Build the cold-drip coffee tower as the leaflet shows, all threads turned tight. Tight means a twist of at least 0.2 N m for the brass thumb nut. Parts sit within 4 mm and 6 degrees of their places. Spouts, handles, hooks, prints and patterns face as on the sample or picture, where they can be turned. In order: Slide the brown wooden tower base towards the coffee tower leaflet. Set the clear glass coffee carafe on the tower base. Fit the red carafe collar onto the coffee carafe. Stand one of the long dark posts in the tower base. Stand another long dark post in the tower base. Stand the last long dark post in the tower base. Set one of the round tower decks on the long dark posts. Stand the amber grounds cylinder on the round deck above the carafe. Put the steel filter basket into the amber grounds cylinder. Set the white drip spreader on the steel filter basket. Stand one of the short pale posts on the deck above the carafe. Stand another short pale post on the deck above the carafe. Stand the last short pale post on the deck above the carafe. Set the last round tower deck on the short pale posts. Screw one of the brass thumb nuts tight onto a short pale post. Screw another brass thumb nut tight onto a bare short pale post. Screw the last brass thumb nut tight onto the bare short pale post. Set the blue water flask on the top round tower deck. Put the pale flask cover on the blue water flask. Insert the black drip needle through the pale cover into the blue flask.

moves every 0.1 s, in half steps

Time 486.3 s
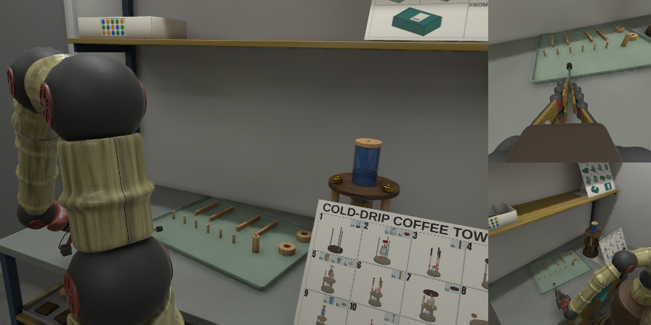C516 R424633505560552561571500430005e425514411

Re510532486
R502496499
hold
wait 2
R503496498
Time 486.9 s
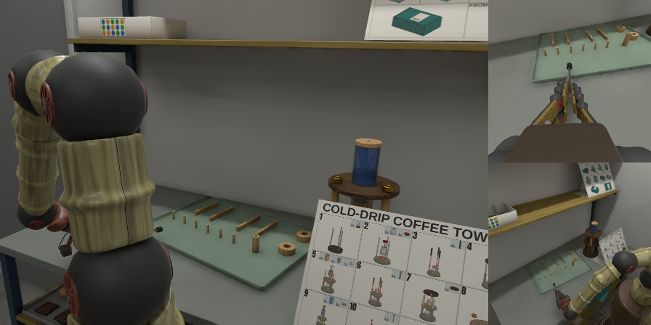C516 R424633505560552561571500430005e425515411

R506494498
R506494498e509524489
Re508524490
hold
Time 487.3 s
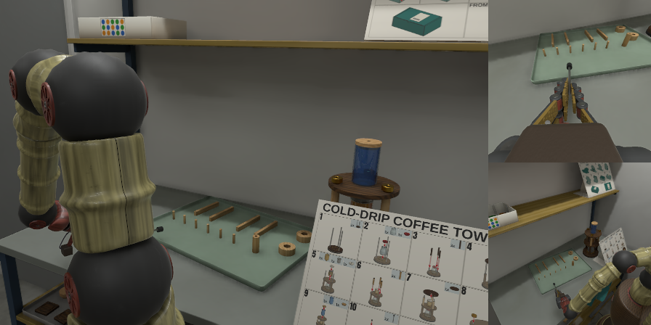C516 R424633505560552561571500430005e426515411

Re508526490
Re508526490
Re505520497
hold
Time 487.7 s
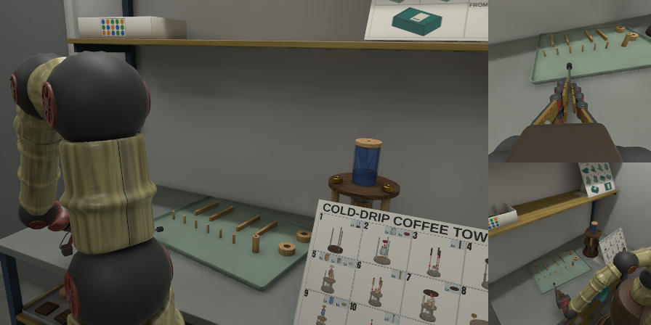C516 R424633505560552561571500430005e427517409

hold
hold
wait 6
R502506499
R502516499
